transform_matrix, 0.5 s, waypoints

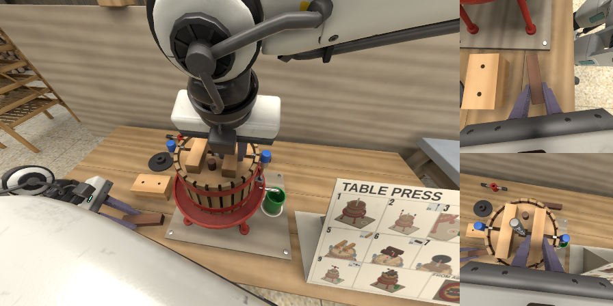R 355 117 282, 38 10 -92, 25 -97 0, 29. L 187 385 24, 17 -36 -91, -90 -43 0, 30. Base. Camera 143 31 529, 63 27 -73, 39 -92 0
right matrix: 0.889 0.250 0.385 0.355 0.228 -0.968 0.102 0.117 0.398 -0.003 -0.917 0.282; gripper: 0.029
left matrix: 0.396 -0.902 0.173 0.187 -0.825 -0.432 -0.364 0.385 0.404 0.001 -0.915 0.024; gripper: 0.030
base: 0.000 0.000 0.000

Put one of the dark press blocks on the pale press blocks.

right matrix: 0.888 0.250 0.386 0.349 0.230 -0.968 0.098 0.115 0.398 0.002 -0.917 0.296; gripper: 0.044
left matrix: 0.388 -0.906 0.170 0.189 -0.829 -0.424 -0.366 0.384 0.403 0.001 -0.915 0.042; gripper: 0.020
